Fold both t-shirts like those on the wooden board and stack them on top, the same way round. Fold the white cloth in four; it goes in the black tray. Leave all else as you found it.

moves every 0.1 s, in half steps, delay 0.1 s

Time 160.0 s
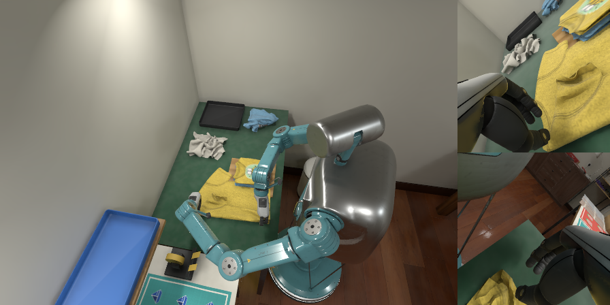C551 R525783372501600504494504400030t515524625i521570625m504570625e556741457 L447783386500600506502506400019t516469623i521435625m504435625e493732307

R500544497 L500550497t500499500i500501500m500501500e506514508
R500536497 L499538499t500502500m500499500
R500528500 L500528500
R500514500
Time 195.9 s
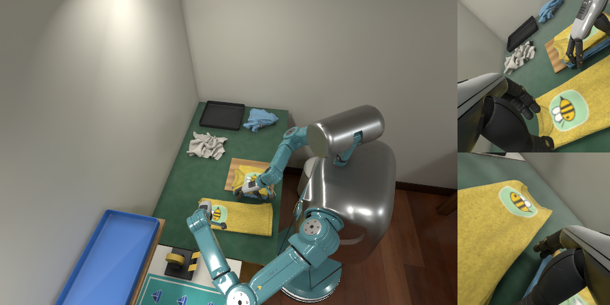C551 R510792403500600500400500508096t515488623i522606624m504606625e572750465 L463761363500600500508500400039t515480624i521426625m504426626e498720278

R501500513m500501500
R501500513
R501500513
R503500511
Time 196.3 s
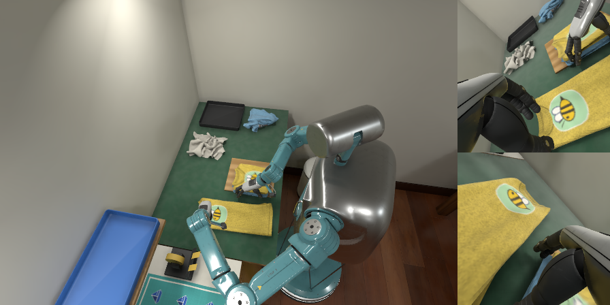C551 R510792406500600500400500508096t515488623i522606624m504606625e573750467 L463761363500600500508500400039t515480624i521426625m504426626e498720278

R503500511
R501502513
R501500513
R503500511
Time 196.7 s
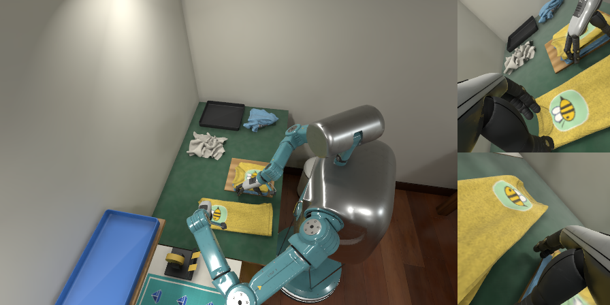C551 R511792408500600500400500508096t515488623i522606624m504606625e575749469 L463761363500600500508500400039t515480624i521426625m504426626e498720278

R503500511500498500500
R503500511
R501500513
R501500513
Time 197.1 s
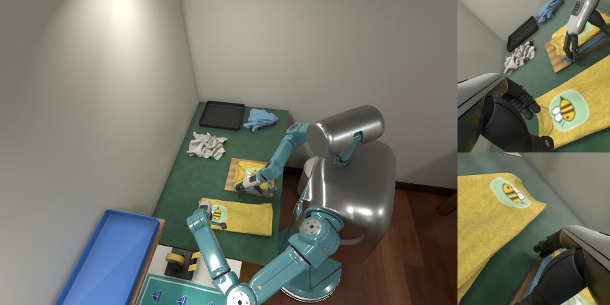C551 R511792411500600500400500507096t515488623i522606624m504607625e576749471 L463761363500600500508500400039t515480624i521426625m504426626e498720278

R501500513
R501500513
R503500511
R503500511e504490513
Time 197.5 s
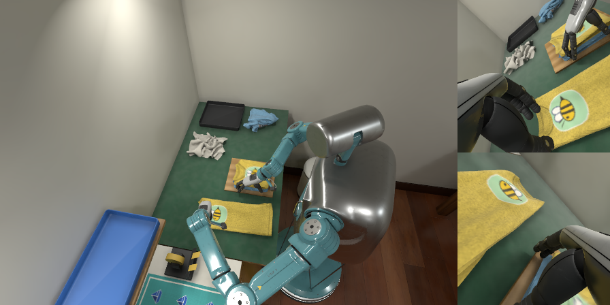C551 R512792413500600500400500507096t515488623i522606624m504607625e578748472 L463761363500600500508500400039t515480624i521426625m504426626e498720278

R503502511
R501502513
R503500508
R501500504
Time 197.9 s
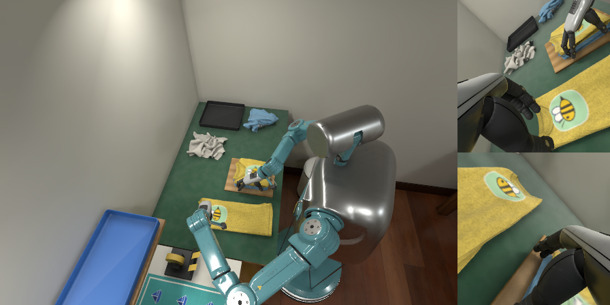C551 R512792416500600500400500507096t515488623i522606624m504607625e579746475 L463761363500600500508500400039t515480624i521426625m504426626e498720278

hold
hold
R494488492499494499500m500499500 L511514500t500499500i500501500m500501500
R487476485499486499500t500513503i499492502m500495500 L525530500503502500500t500497500i500502500m500503500
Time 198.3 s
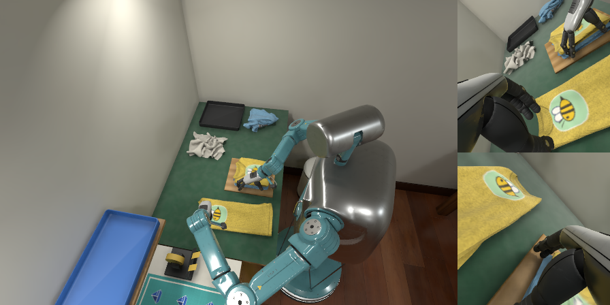C551 R512792416500600500400500507096t515488623i522606624m504607625e579746475 L464762363500600500508500400039t515480624i521426625m504426626e498720278

R481470479500478500500t500527504i499483504m500490501 L533540498504504501500t500496500m500502500e515504482
R479472476500474500500t501534504i499478504m500486501 L533540498504504501500t500491498i500505499m500503499
R479478479499472501500t500498499i500499499m500498500 L527534501503502500500t500499500i500501500
R480488483499472501500t500490497i501503497m500497499 L521528501503502500500t500496499i500503499m500503499
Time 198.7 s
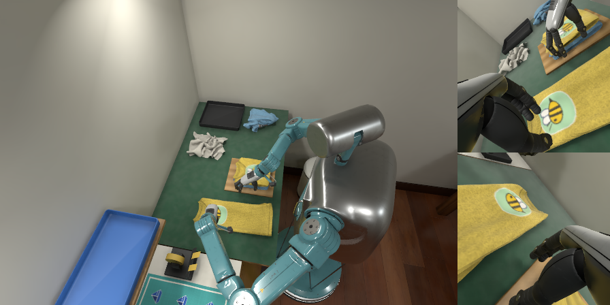C551 R509786411500600500400500491061t515515628i520587628m504595626e575743475 L470769363500600502506502400030t515474624i521430625m504429625e501721275

R480492486499472501500t500489497i501503497m500497499 L516522501t500503501i500500501m500500501
R482492487499470501500t500496498i500500499m500493500 L514518500501502499500t500499500i500501500m500500501
R482492490499470501500t500501499i500496500m500495500 L513516501501502499500t500502501i500500501
R482494490497472503500t500504500i500495500m500495500 L513516501503502500500m500501500
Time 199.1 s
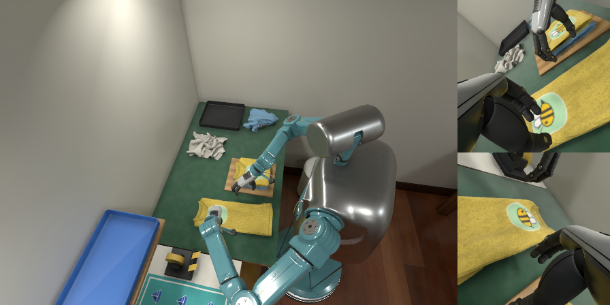C551 R505784408499600499405499470073t515503625i521591625m504591625e571739476 L473774364500600503505503400030t515475624i521430625m504430626e503723274

R482496490497472503500m500495500 L510514501
R483496492499472501500t500505500i500495500m500495500 L508512500t500499500i500501500
R483496492500472503500t499504500i500495500m500495500 L508510500500502500500t500499500
R483496492499470501500t499504500i500495500m500495500 L508510500503502500500m500501500
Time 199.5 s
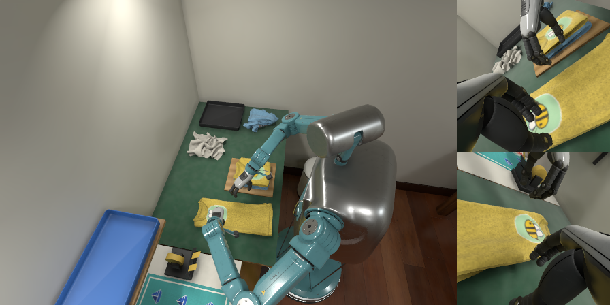C551 R501784407498600498413498451063t516508625i521585625m504586625e569736477 L476777364500600504504504400030t515476625i521431626m504431626e504724273

R483498492499470501500t500504500i500495500m500495500 L507510501503502500500
R483496492499472501500t500506500i500495500m500495500 L507512501503502500500t500499500i500501500m500501500
R483498492499472501500t500504500i500495500m500495500e477476497 L508514500
R483498492499472501500t500506500i500495500m500495500 L508514500501502501500t500498500i500502500m500501500
